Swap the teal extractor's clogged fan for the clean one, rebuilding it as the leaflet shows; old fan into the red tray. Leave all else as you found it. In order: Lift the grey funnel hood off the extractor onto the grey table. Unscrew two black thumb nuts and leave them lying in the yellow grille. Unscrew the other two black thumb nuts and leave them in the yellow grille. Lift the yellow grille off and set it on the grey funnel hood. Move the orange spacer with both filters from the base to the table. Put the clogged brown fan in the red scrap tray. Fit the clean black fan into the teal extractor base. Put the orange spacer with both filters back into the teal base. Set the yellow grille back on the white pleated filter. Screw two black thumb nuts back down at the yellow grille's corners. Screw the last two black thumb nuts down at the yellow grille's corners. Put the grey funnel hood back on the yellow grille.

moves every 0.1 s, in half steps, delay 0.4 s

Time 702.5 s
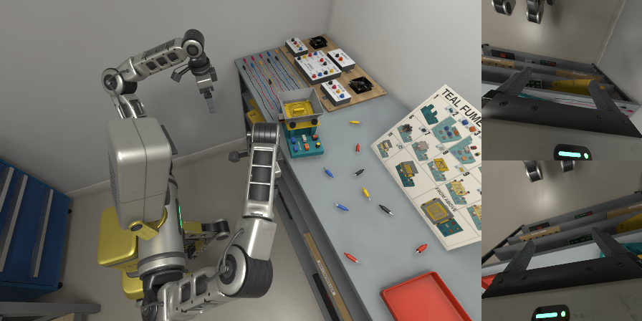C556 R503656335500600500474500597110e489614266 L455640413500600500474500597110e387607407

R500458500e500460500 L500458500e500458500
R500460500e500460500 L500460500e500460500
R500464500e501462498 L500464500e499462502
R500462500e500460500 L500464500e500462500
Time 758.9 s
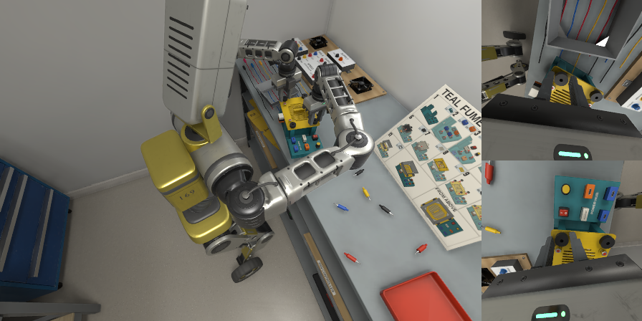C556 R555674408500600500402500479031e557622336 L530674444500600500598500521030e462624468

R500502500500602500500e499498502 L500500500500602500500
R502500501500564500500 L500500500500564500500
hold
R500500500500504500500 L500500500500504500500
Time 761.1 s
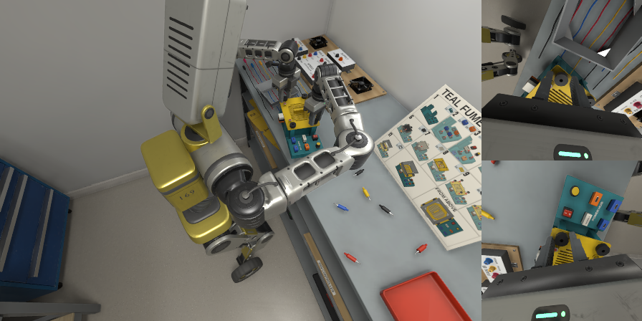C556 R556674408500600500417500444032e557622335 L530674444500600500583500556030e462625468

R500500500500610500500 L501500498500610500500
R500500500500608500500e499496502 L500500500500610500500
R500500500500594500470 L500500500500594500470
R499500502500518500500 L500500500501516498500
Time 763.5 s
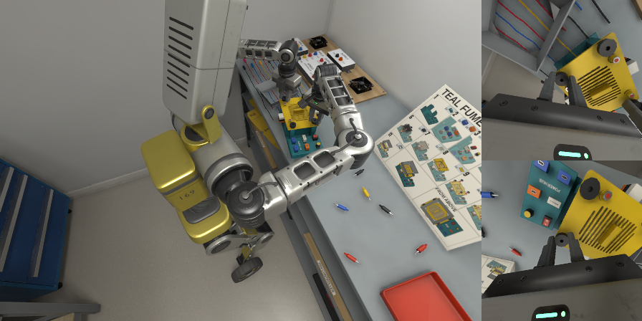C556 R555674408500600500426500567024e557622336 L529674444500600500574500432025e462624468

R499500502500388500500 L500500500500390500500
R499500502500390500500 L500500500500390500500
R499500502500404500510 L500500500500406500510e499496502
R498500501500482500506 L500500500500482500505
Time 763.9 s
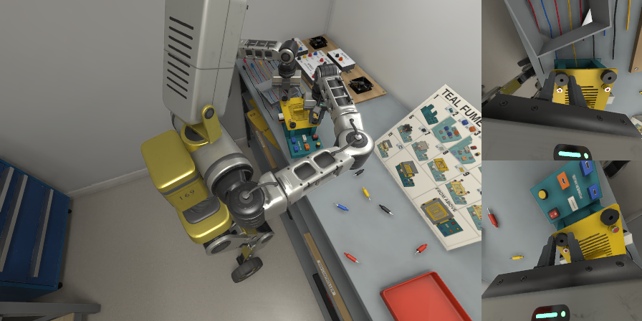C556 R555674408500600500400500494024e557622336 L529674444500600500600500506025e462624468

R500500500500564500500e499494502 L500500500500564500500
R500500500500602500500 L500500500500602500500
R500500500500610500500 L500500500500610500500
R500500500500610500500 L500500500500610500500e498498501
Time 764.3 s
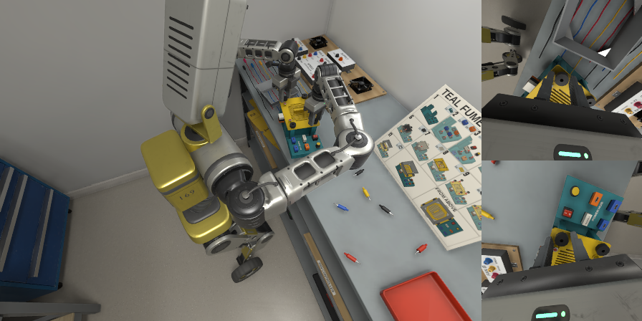C556 R555674408500600500418500443030e557622336 L529674444500600500583500557030e462624468

R500500500500610500500 L500500500500610500500
R500500500500610500500e500496500 L500500500500610500500
R500502500500594500470 L500500500500594500470
R500500500500518500500 L500500500500518500500
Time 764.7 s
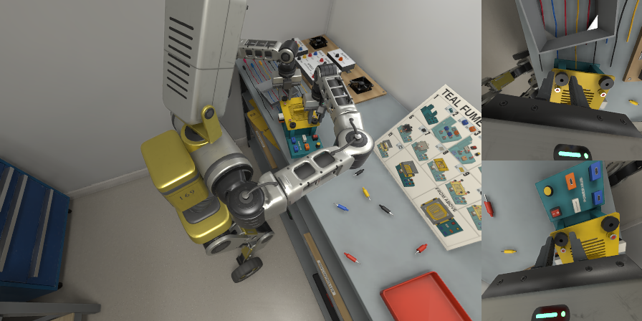C556 R555674408500600500402500520030e557622336 L529674444500600500598500480030e462624468

R500500500500436500500 L500502500500436500500
R498500499500396500500e501500498 L500502500500398500500
R498500499499390502500 L500502500500390500500e499498502
R498500499499390502500 L500502500500388500500
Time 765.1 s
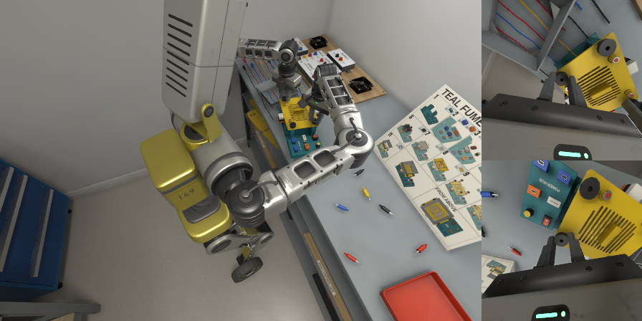C556 R555674408500600500426500567024e557621336 L529674444500600500574500432025e462624468

R500500500500390500500 L500502500501390498500
R500500500500390500500e500498500 L500502500500390500500
R500500500500398500500 L500502500500398500500e499498502
R500500500500436500500 L500502500500436500500
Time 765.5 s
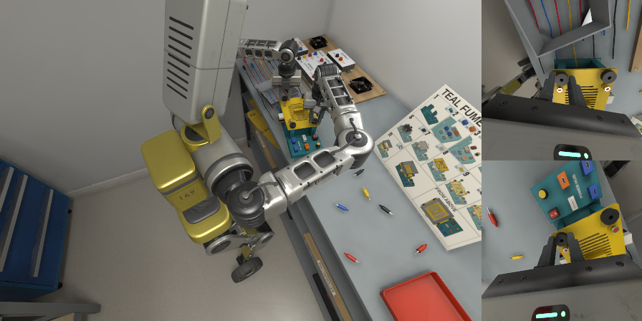C556 R555674408500600500400500494023e557622336 L529674444500600500600500506025e462624468

L500502500500478500500
R500502500500496500500
L500502500500500500500
hold
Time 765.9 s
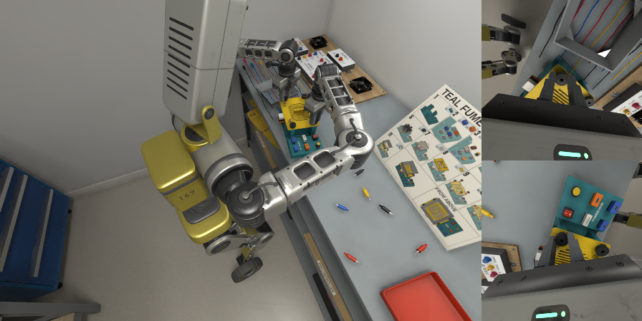C556 R555674408500600501427500432023e557622336 L529674444500600500573500568025e462624468

R500502500500508500510 L500502500500508500510
R500502500500546500507 L500502500500546500506
R500500500500588500500 L500502500500588500500
R500498500500606500500e499496502 L502500501500608500500e499498502
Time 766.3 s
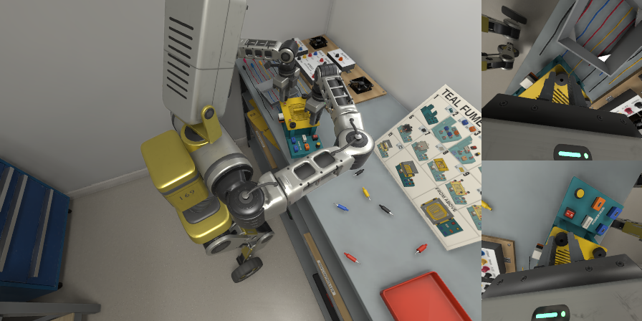C556 R555674408500600501428500430023e557622336 L529674444500600500572500569024e462624468

R500500500500610500500 L500500500500610500500
R500500500500610500500 L500498500500610500500
R500500500500610500500e499498502 L500500500500610500500e497498503
R500500500500610500500 L500500500500610500500
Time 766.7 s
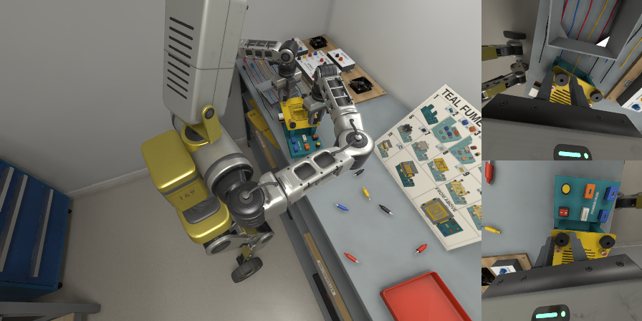C556 R555674408500600500402500478030e557622336 L529674444500600500598500521031e462624468

R500500500500594500470 L500500500500594500470
R500500500500518500500e499498502 L500500500500516500500
R500500500500434500500 L500500500500434500500
R500500500500396500500 L500500500501398498500e499496502
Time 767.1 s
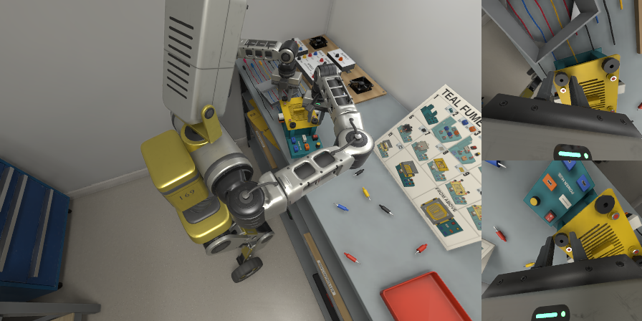C556 R555674408500600500418500558030e557621336 L529674444500600500581500442031e462624468

R500500500499390502500 L500500500501390498500
R500500500499390502500e499500502 L500500500500390500500
R500500500500390500500 L502500501500390500500
R500500500500390500500 L502500501500390500500e502498501
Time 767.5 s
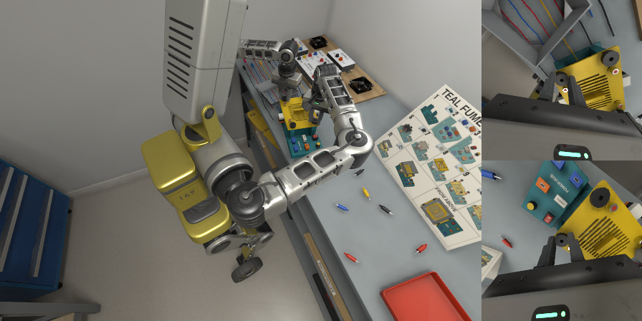C556 R555674408501600500406501534024e557622336 L529674444500600500594500465024e462624468

R500500500500398500500 L500500500500398500500
R499500502500438500500 L500500500500436500500
R500500500500478500500
hold
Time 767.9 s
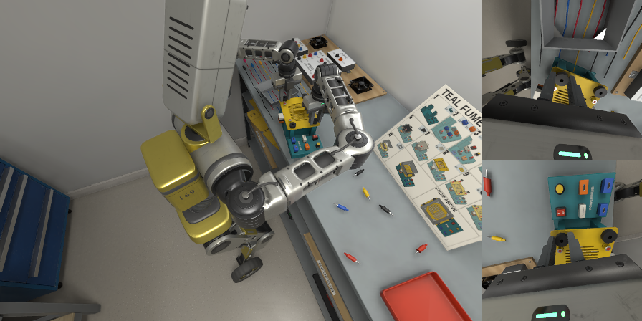C556 R555674408500600500412500453024e557622336 L530674444500600500589500546024e462624468

hold
R500492500 L500492500
R500486500 L500486500
R500488500 L500488500
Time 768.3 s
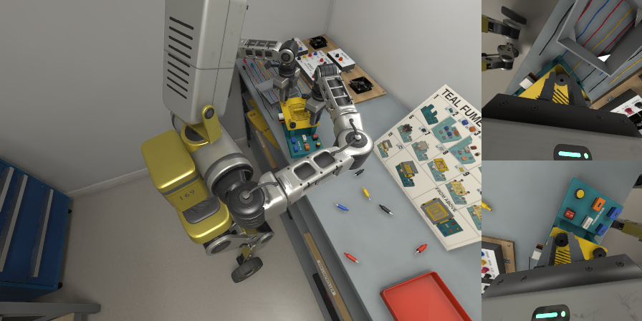C556 R555674408500600500428500430024e557622336 L530674444500600500572500569024e462624468

hold
hold
hold
hold
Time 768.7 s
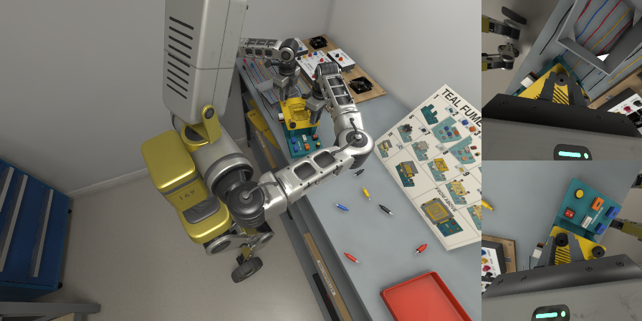C556 R555672408500600500428500430024e557621336 L530672444500600500572500569024e462623468

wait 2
R492500506500516500500e497492505 L506500502500514500500
R483500510500530500500 L514500502500528500500
R480500511500534500500 L516500500500534500500
R482500512500534500500 L516500500500536500500
R482500514500536500500 L516500500500536500500
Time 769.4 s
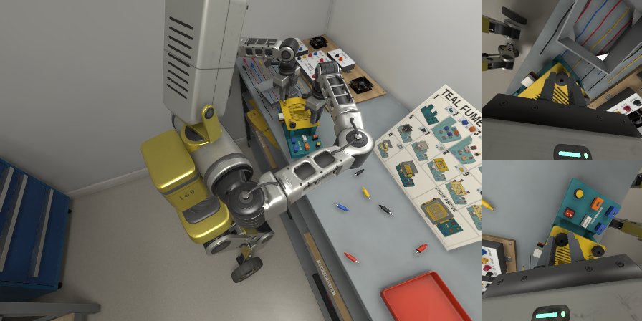C556 R555672408500600500425500434024e557621336 L530672444500600500575500566024e462623467

R482500514500536500500 L516500502501534498500e514494493
R480500511500534500500 L516500502501534498500e512492495
R482500512502534501500 L516500500500534500500
R485502510502532501500 L515502500500534500500
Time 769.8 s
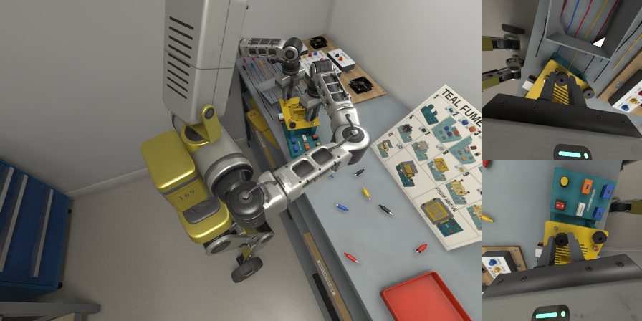C556 R551672411500600500410500456024e555621339 L534672444500600500590500543024e466624466

R485504508500530500500 L512506501500530500500
R490512506500518500500 L508512500500518500500
R495518503 L504518501
R499514502 L502514501
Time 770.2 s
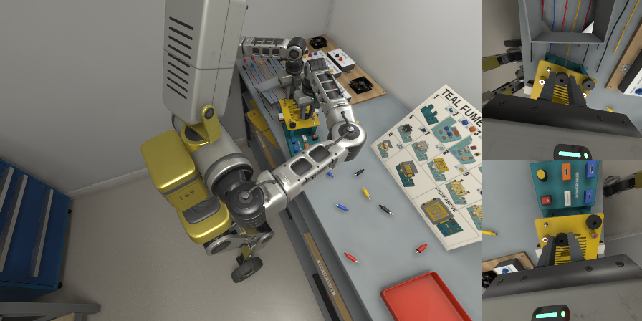C556 R547672414500600500402500481024e553621342 L537672444500600500598500518024e468623465

R499506502500500500510 L500504500500500500510
R500500500500500500508 L500500500500500500508
R501496498 L500498500
R499482498 L502484501
